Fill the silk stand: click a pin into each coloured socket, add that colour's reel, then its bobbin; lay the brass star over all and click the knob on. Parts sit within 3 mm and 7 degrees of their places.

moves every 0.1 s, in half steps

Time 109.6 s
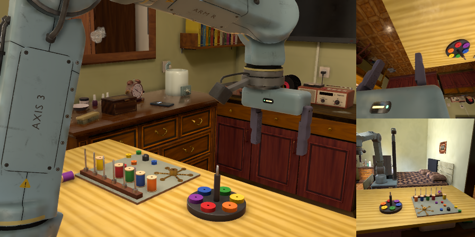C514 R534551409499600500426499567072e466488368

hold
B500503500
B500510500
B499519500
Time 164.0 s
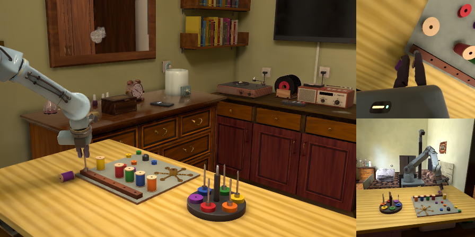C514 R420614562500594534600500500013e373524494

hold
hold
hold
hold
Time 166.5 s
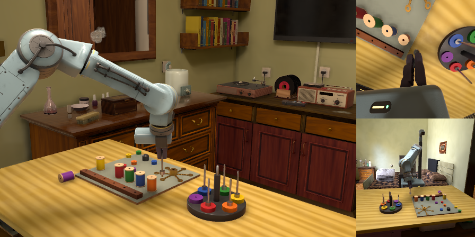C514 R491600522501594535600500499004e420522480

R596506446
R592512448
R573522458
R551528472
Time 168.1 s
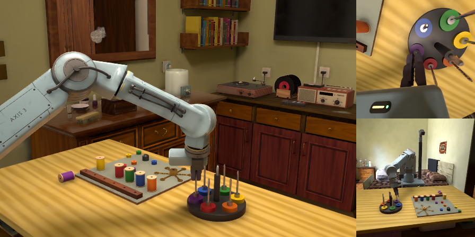C514 R513611509501594535600499499004e439534475

R500528500
hold
R499522503
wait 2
R499510503
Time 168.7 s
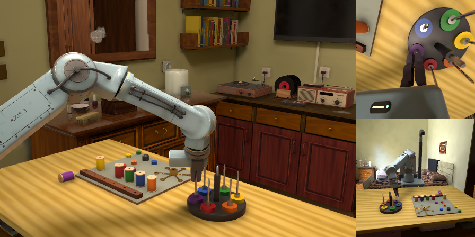C514 R514612509501594535600499499004e440534475

R501498502
R500496500
hold
hold
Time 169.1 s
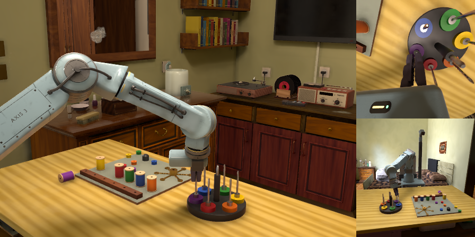C514 R514612509501594535600500499004e439534475

R498496501500500500510
R498496501500500500508
hold
hold
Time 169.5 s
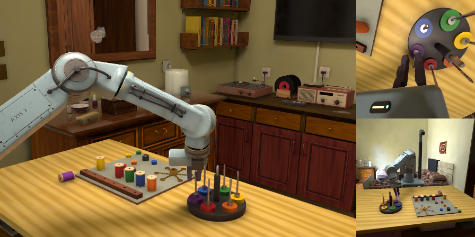C514 R513611509501594535600500499014e439534475

R500500500
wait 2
R503492501
R504478500
R504444500e491486497
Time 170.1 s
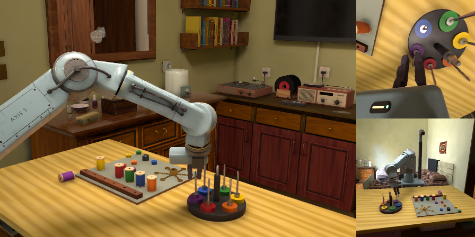C514 R514609510501594535600500499014e439533475

R498418501500498500536
R472416511496486500500
R444430520490472499500
R418464528486456497500
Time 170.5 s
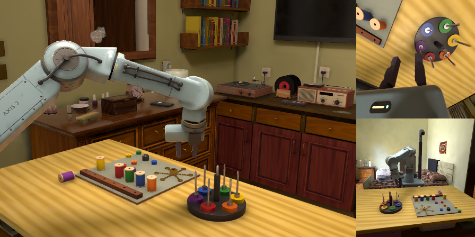C514 R508592511498595531600500509041e433526473

R402494532483444496500
R396512534481440496500
R396516534481438493500
R397516535482438490500
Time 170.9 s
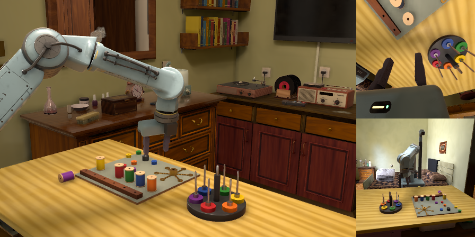C514 R486593518491598517586499551050e421519477

R397516535484438489500
R399514536485440488500
R399514536486440485500
R396514538489438483500
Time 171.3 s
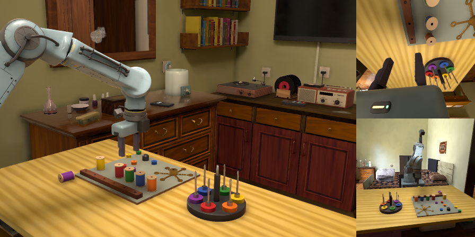C514 R464596526497600503554499584050e405515480

R399514539491438482500
R403514538494440483500
R400514540495440482500
R402514539497440481500
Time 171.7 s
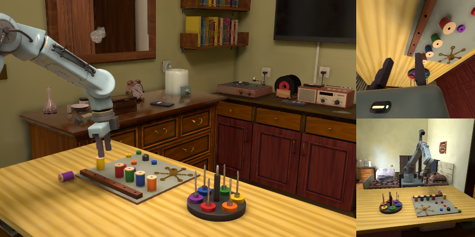C514 R443599534511599500511499599050e390511480

R398514541500438481500
R399514543503440482500
R401514542503440482500
R399520543505440482500
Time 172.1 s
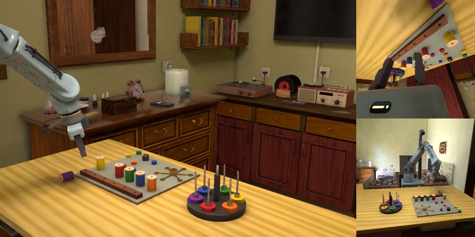C514 R421603543523597509464500593050e377508478

R403526541509444485500
R409542537509452487500
R419556533508460490500
R446564523506476494500
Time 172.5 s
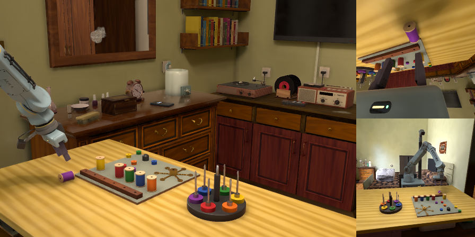C514 R401611551527593525432500574050e368511480

R476558511502492499500
R493540504500498500500
R498520501
hold
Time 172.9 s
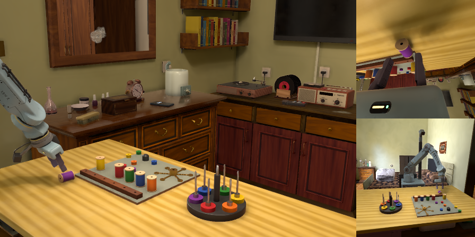C514 R397620552527593526429500571050e365515485

hold
R500500500
hold
R502504499500500500493
R512524500500502500500
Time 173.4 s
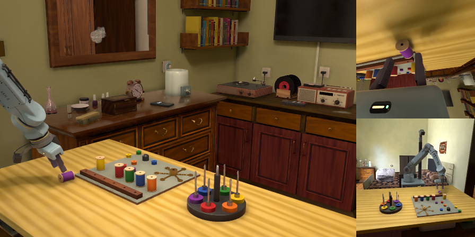C514 R398621552527593527430500571044e365515485

R521544499500504500491
R520548501500504500500
R515534502
R510518501
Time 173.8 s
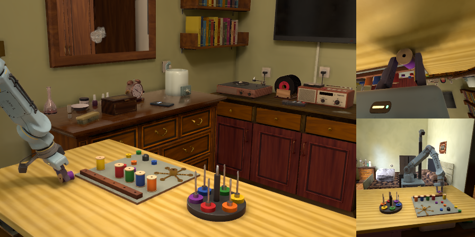C514 R401630553527593526431500573039e367521490

R506508498
R503504498
hold
hold
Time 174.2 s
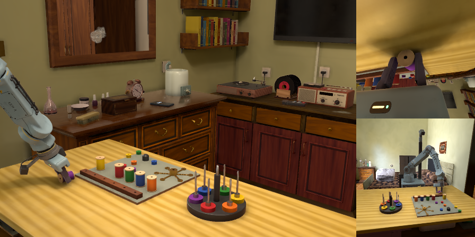C514 R402631552527593526431500573039e368521491

R500498500500500500486
hold
R500500500
hold
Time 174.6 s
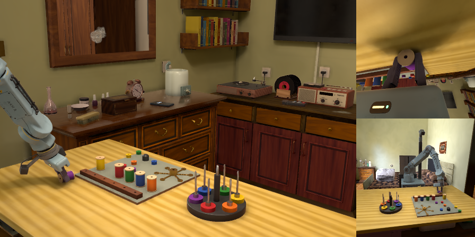C514 R402630552527593526431500573029e368521491

R500500500500500500492
hold
hold
R500500500500500500504
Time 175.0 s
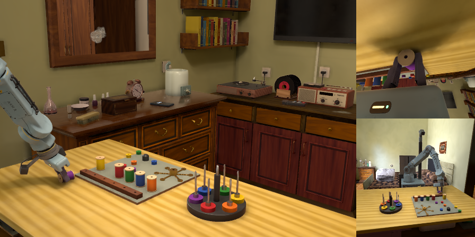C514 R402630552527593526431500573029e368521491

hold
hold
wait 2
R500486500
R500466500
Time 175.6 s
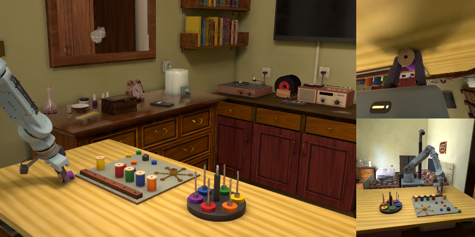C514 R402629552527593526431500573029e368521490

R502438499
R505418497
R520406490498508504500
R539404482493516507500
